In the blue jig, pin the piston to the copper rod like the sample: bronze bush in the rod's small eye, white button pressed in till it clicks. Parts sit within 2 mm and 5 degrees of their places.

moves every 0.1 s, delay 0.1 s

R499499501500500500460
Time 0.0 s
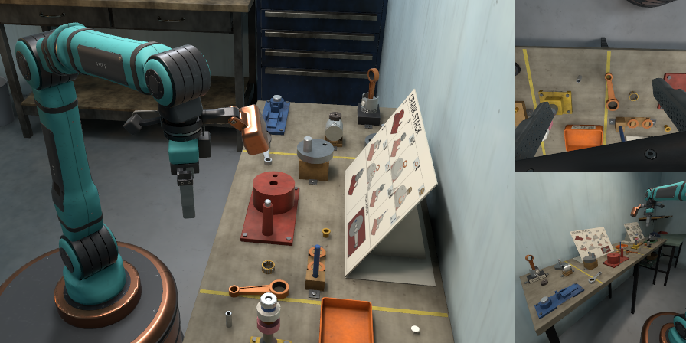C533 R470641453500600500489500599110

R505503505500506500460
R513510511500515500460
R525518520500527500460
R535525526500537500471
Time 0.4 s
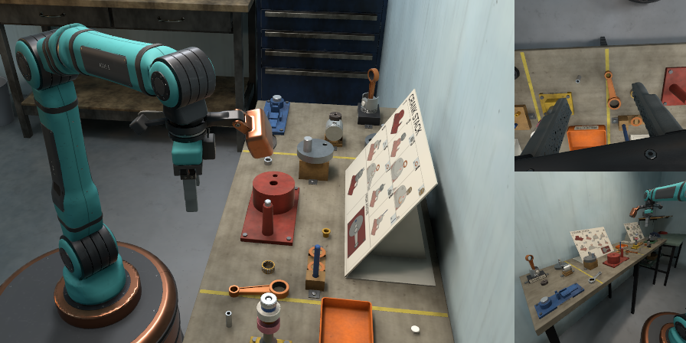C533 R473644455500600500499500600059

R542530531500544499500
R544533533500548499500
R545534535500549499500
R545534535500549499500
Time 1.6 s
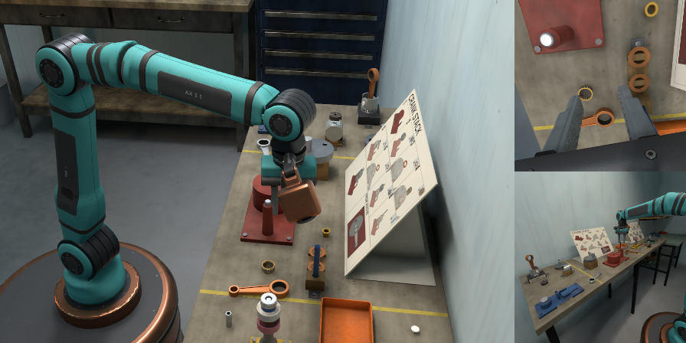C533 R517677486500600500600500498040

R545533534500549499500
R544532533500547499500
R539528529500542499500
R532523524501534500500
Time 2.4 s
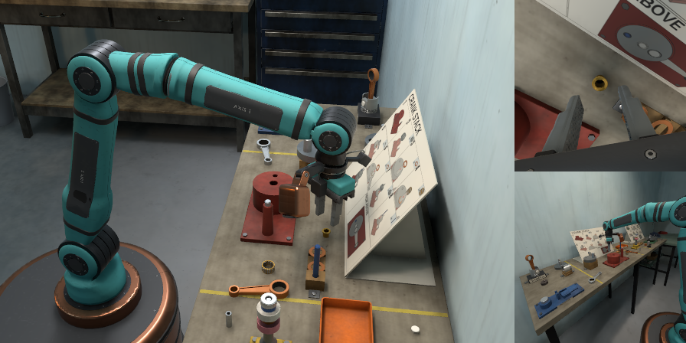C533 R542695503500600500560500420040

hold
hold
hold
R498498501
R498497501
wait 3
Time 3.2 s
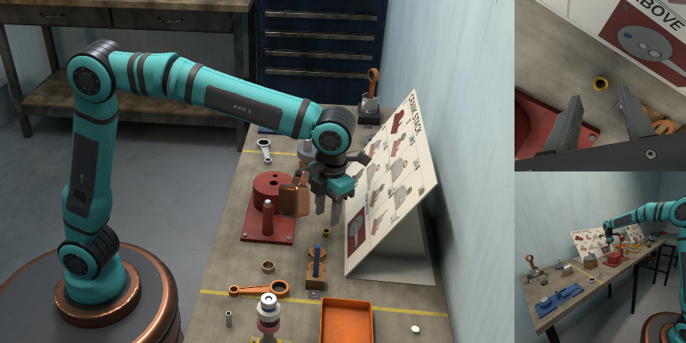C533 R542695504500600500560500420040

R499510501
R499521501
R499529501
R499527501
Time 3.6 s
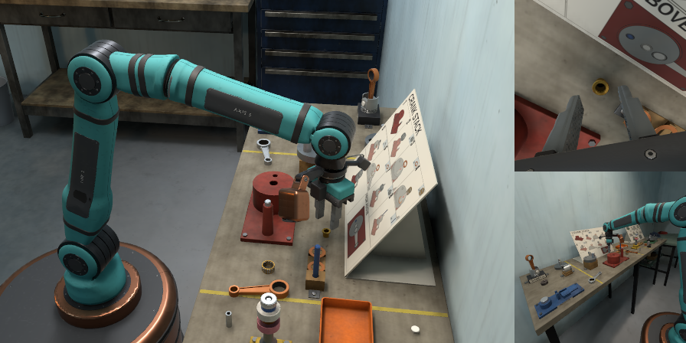C533 R541698504500600500560500420040

R499518501
hold
hold
hold
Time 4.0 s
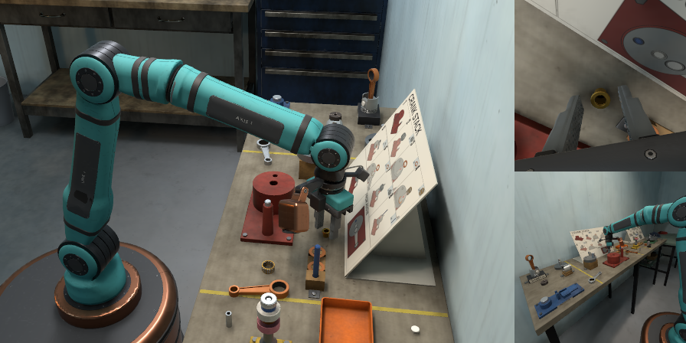C533 R542705504500600500560500420040

hold
R499499501500500500470
hold
hold
hold
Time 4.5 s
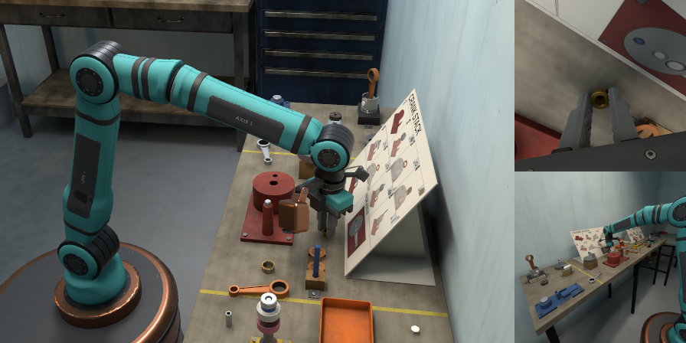C533 R542705504500600500560500420020

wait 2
R499485500
R497472499
R489458492499502499500
R479455484500503500500
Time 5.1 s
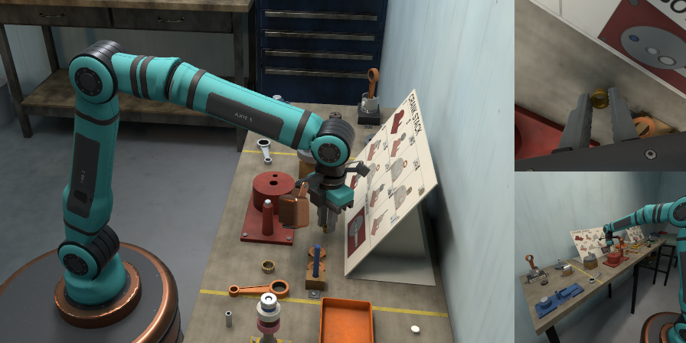C533 R541700503500600500560500420020

R465463471500505500500
R453474461500506500500
R444485454500507500500
R441490451500508500500
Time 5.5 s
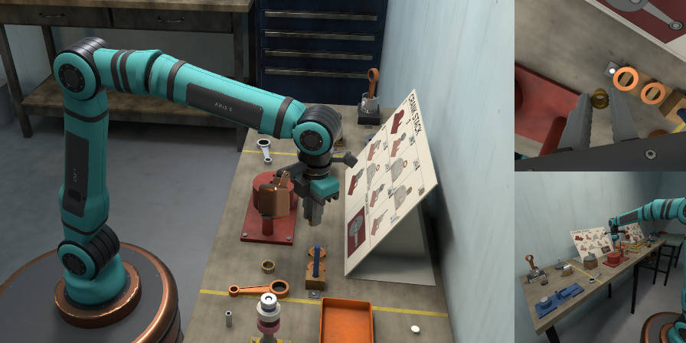C533 R530689493501600501555500416020

R440494450499508500500
R441495450499508501500
R440497450499508501500
R441498450499508501500
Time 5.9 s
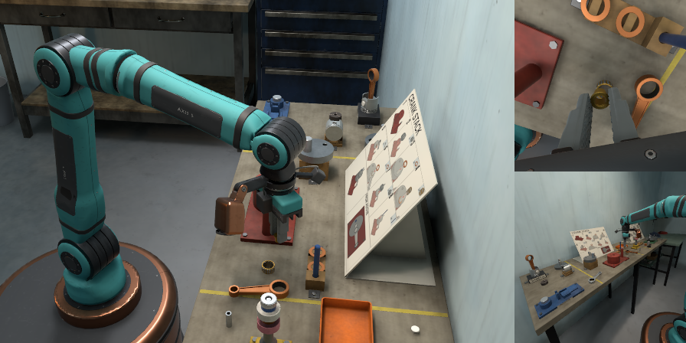C533 R510687476501600501547500412020

R443503453499508500500
R449508458499507500500
R462517470499505501500
R477522482499503501500
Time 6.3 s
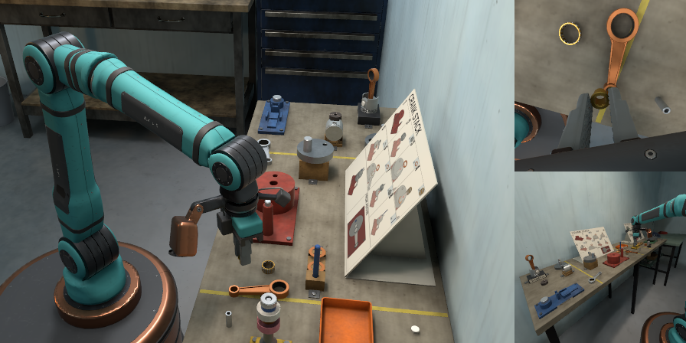C533 R492689461501600501539500408020

R490518492
hold
R498502500
hold
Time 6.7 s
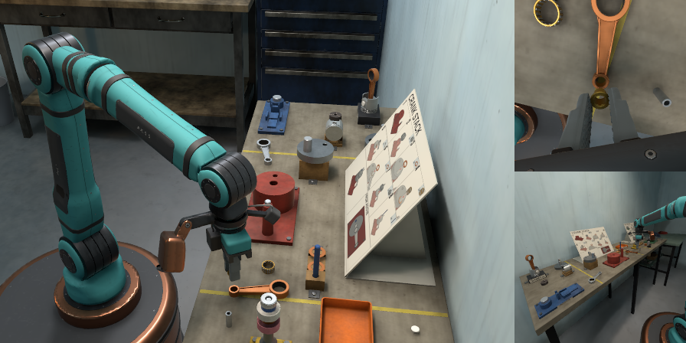C533 R488694457500600500537500407020

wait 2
R500507500
R501514501
R501518501
R501516501
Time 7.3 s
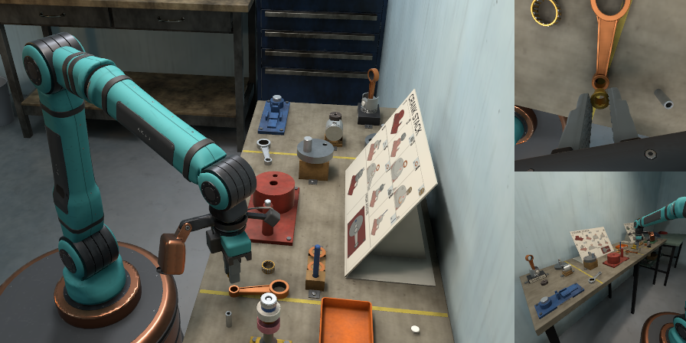C533 R488697457500600500537500407020

R500513501
R499511500
R499507501
hold
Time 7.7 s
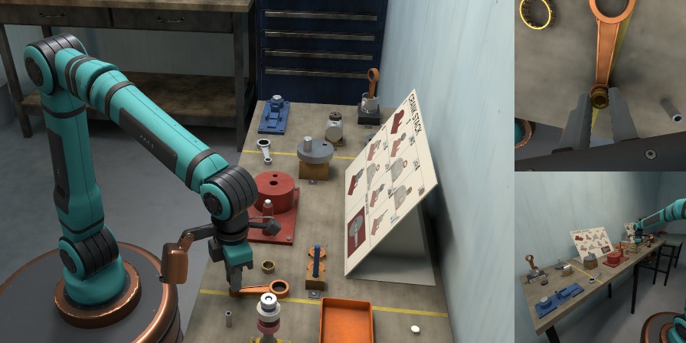C533 R489702457500600500537500407020

R499500501
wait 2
R499502500
R499505500
R499505501
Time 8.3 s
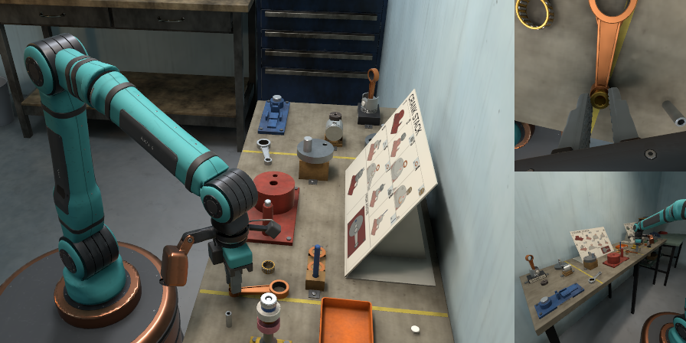C533 R488703457500600500537500407020

R499503501
hold
hold
R499500501500500500516
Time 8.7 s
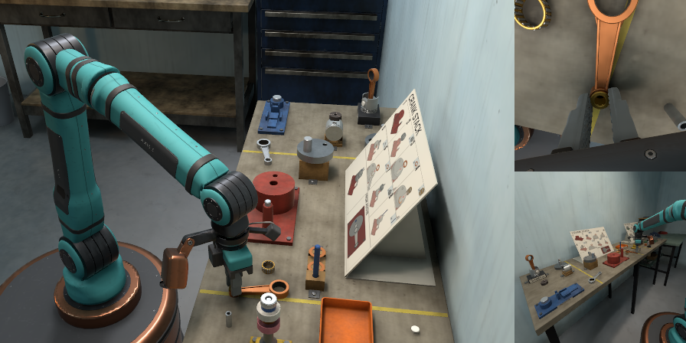C533 R488705457501600500537500407020

hold
hold
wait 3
R502487501500502500500
R507477501500505500500
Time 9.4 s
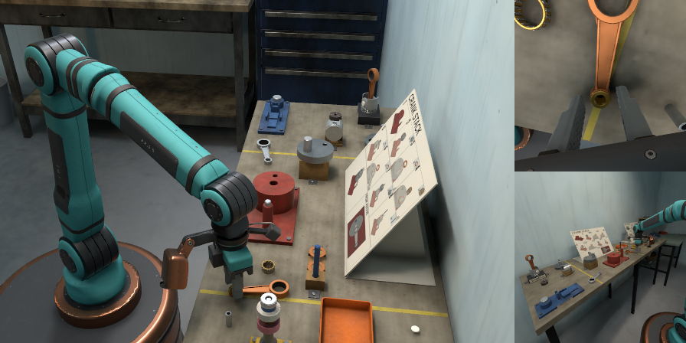C533 R488705457500600500537500407036

R521474502500515500500
R535478502500523500500
R539486502500526500500
R534490502500522500500
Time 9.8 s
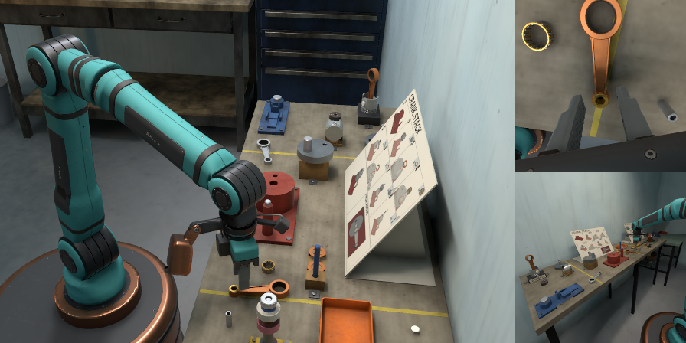C533 R494698457500600500524500403036

R520494502500514500500
hold
R502498501
hold
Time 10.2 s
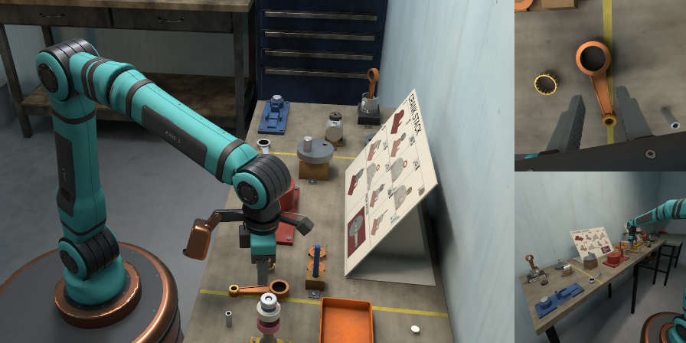C533 R503696458500600500504500400036

hold
R499507501
R499515501
R499523501
R499524501
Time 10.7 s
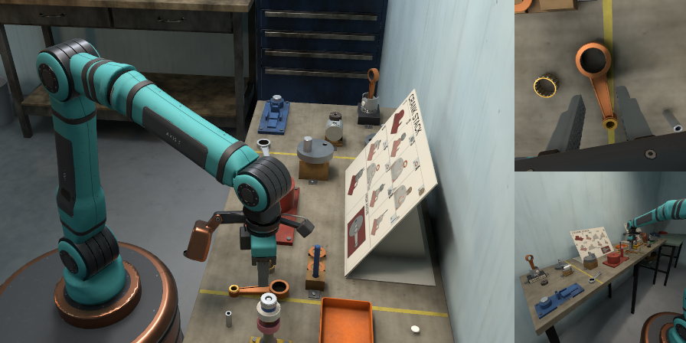C533 R504698458500600500504500400036

R499522501
R499519501
R499512501
hold
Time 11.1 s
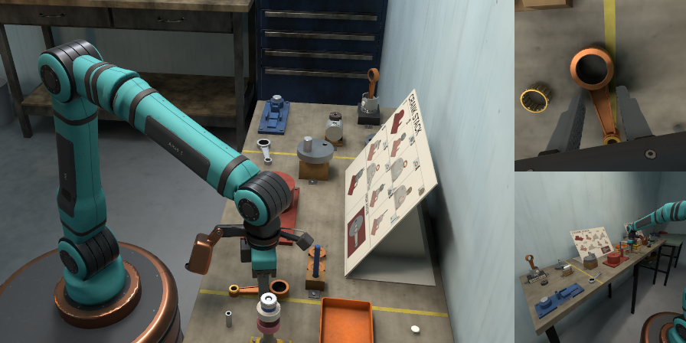C533 R504706458500600500504500400036

hold
hold
R499499501500500499474
hold
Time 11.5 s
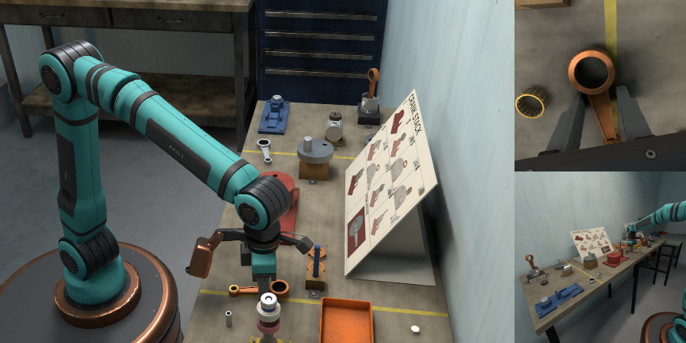C533 R504708458500600500504500400036

hold
R499499500500500500500
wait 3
R499485502
R499470504
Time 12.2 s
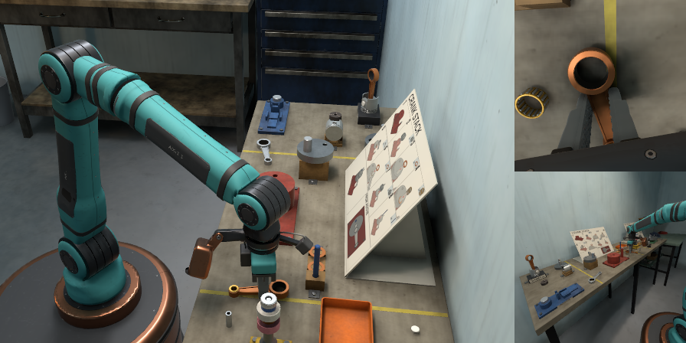C533 R504708458501600500504500400020

R499454513500498500500
R500446524500496500500
R502446541500492500500
R503449555500489500500
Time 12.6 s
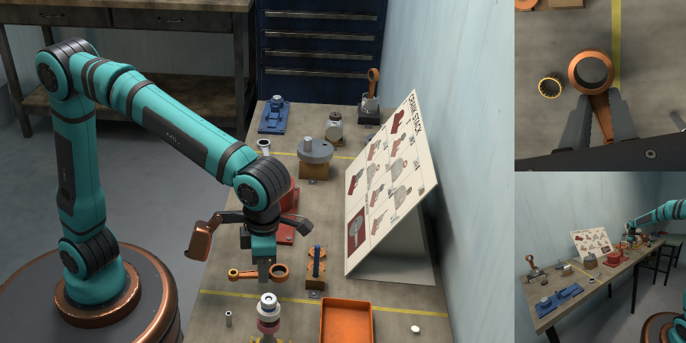C533 R504696461500600500505500400020

R503455565500487500500
R503460570500486500500
R503466574500486500500
R503471576501485500500
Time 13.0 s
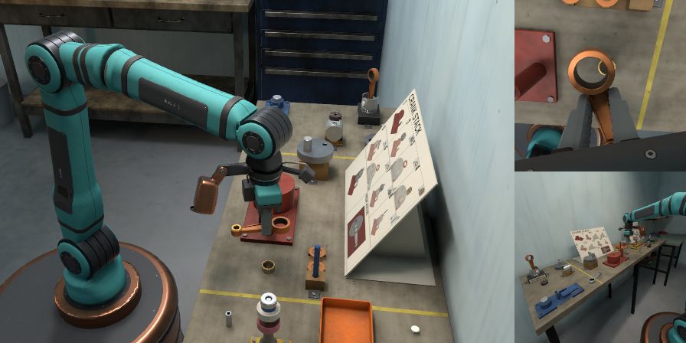C533 R505680481500600499519499402020

R503476578501485500500
R503481579501484500500
R503486580501484500500
R503490581501484500500
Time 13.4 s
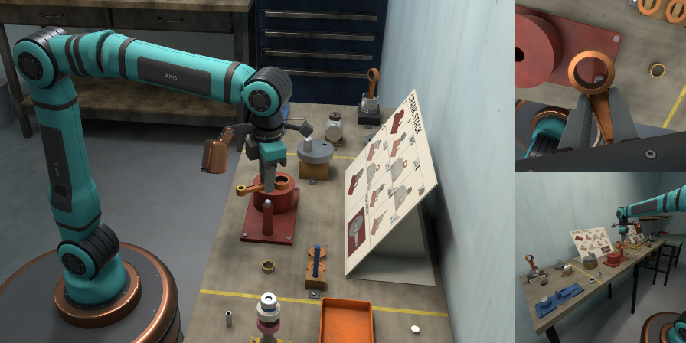C533 R507672507500600499536499407020

R504494582501484500500
R504497582501484500500
R504499582501484500500
R504500582501484500500
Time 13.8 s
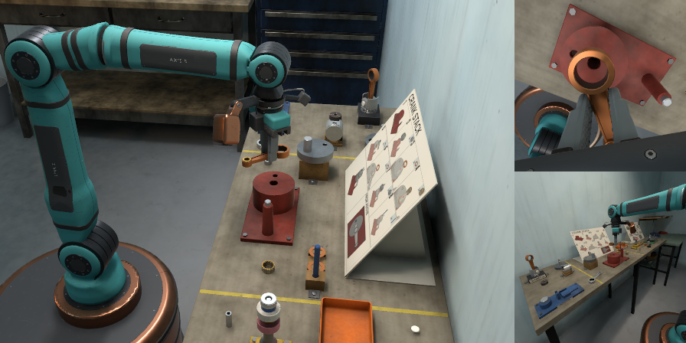C533 R508670534500600499553499415020

R504500581501484500500
R504500581501484500500
R504501581501484500500
R504503582500484500500
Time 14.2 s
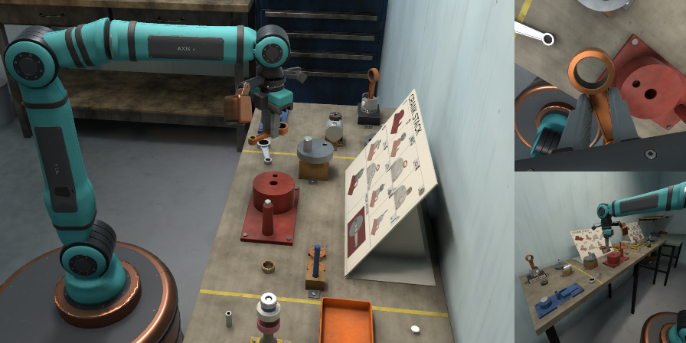C533 R510670561500600499567499426020

R504504582500484500500
R505505582501484500500
R505507581501484500500
R505509581501484500500
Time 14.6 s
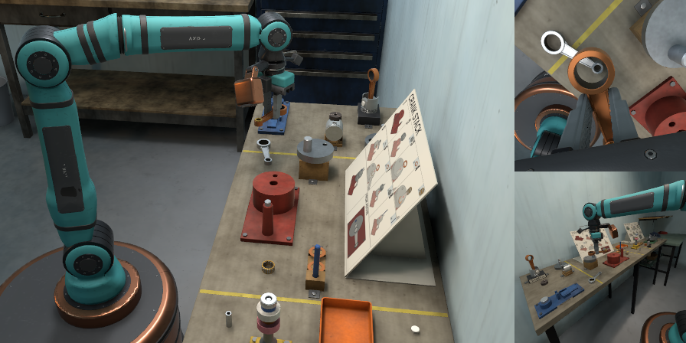C533 R511671589500600498580499440020

R504510581501484500500
R504511581501484500500
R504512580501484500500
R504513580501485500500
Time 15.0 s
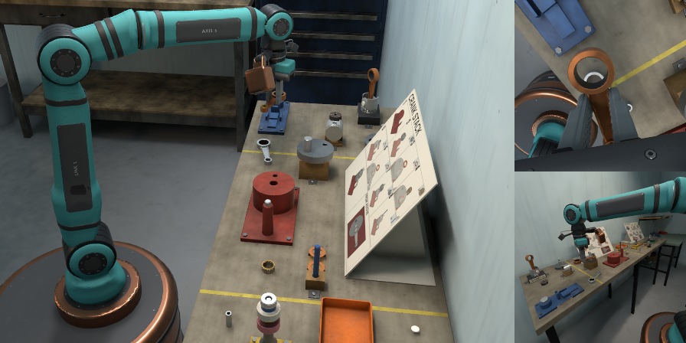C533 R513674616500600498590499456020

R505514580501485500500
R505515579501485500500
R504519575501485500500
R503522567501486500500
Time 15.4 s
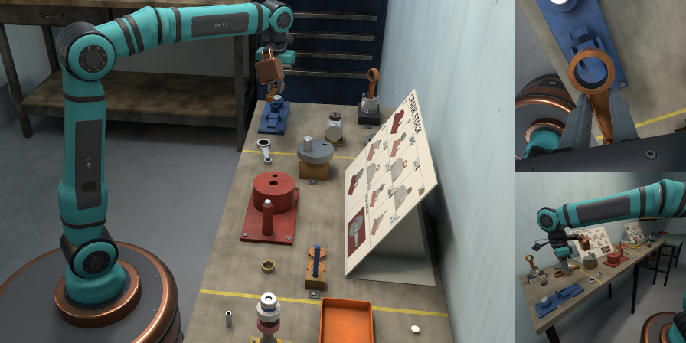C533 R515679643500600498596499472020

R502526548501490500500
R502527528
R501520512
R500511504500499500500
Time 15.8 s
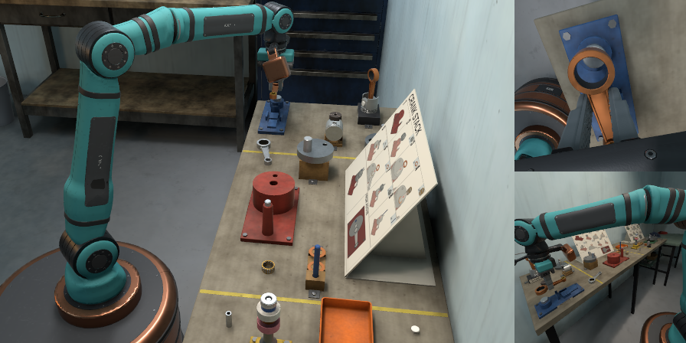C533 R515687661500600498599499485020

hold
hold
hold
hold
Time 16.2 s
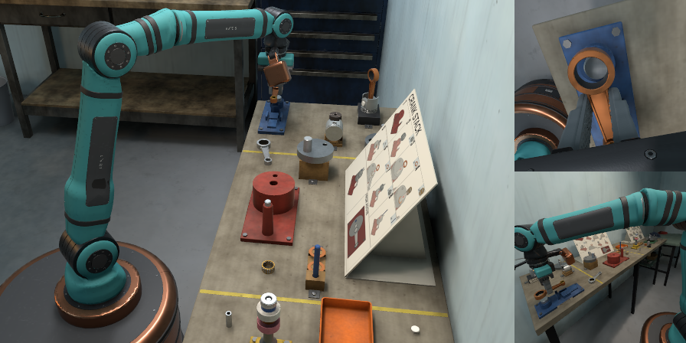C533 R516690663500600498599500486020

hold
R500498498
R500498497
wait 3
R499505496
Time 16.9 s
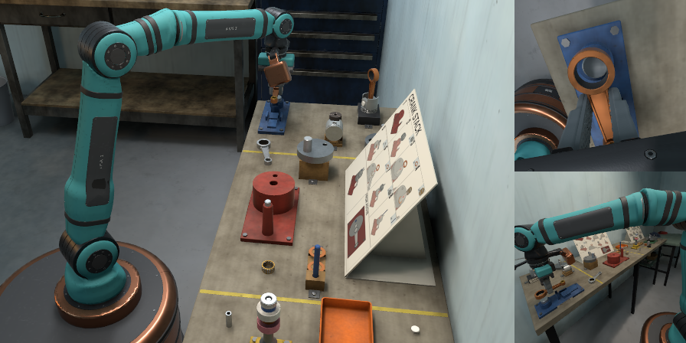C533 R516690662500600498599500486020

R499512494
R500516494
R500515496
R499513498
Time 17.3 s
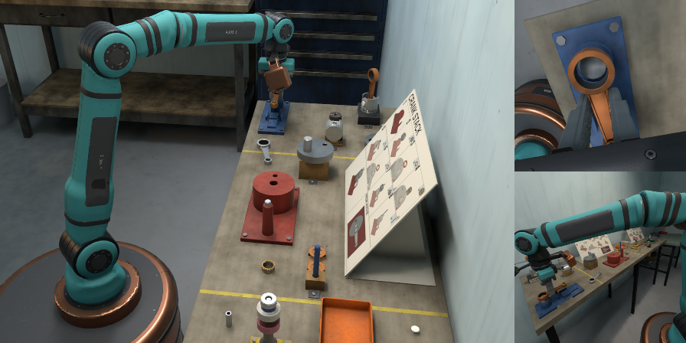C533 R516695661500600498599500486020

R499511498
hold
hold
hold
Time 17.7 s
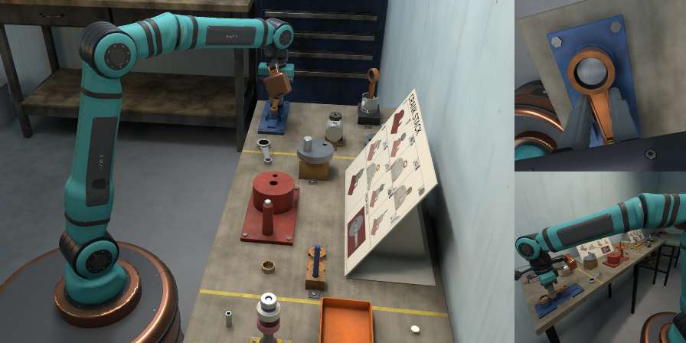C533 R516698661500600498599500486020

hold
R499499499500500500516
hold
hold
R499499499
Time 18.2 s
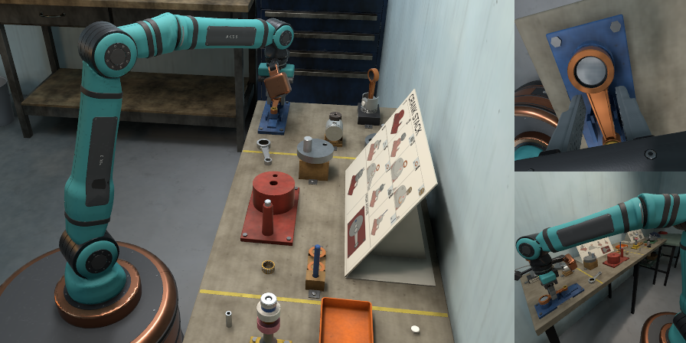C533 R516699660500600499599500486036

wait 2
R500486499500500500536
R501473497
R509463488
R520464476
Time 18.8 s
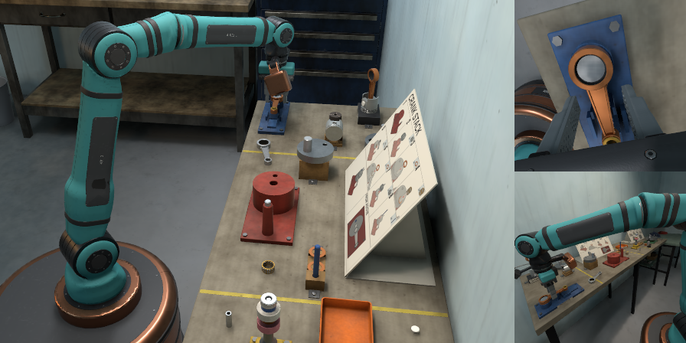C533 R516695660500600498599500486058

R534474462
R543485451
R548493445
R550495443501501499500
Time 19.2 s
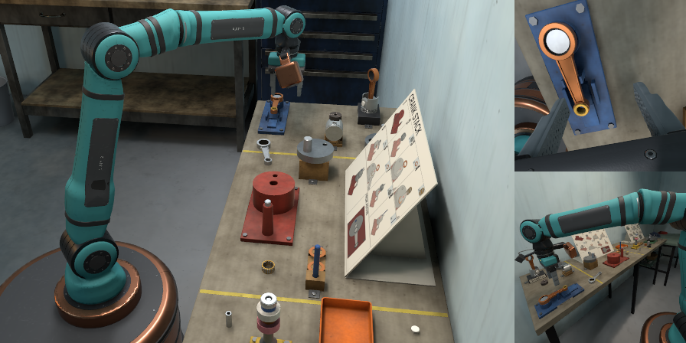C533 R526686650500600499599500486072

R551496442
R551497443
R548497445
R545497449
